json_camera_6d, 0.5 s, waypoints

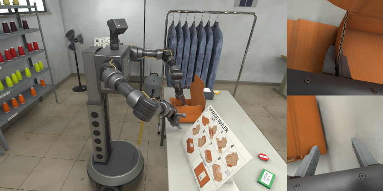R 258 195 1275, 53 47 70, -1 84 -55, 64. L 357 76 1564, 42 82 38, -2 43 -90, 3. Base. Camera 795, 2 -89 -45
{"right": {"position": [0.258, 0.195, 1.275], "rotation": [0.848, -0.283, -0.448, -0.013, 0.835, -0.550], "gripper": 0.064}, "left": {"position": [0.357, 0.076, 1.564], "rotation": [0.907, -0.371, -0.199, -0.021, 0.433, -0.901], "gripper": 0.003}, "base": [0.000, 0.000, 0.000]}

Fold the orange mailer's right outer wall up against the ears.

{"right": {"position": [0.310, 0.131, 1.270], "rotation": [0.950, -0.159, -0.269, -0.013, 0.840, -0.542], "gripper": 0.065}, "left": {"position": [0.357, 0.086, 1.569], "rotation": [0.902, -0.373, -0.218, -0.026, 0.456, -0.890], "gripper": 0.000}, "base": [0.000, 0.000, 0.000]}
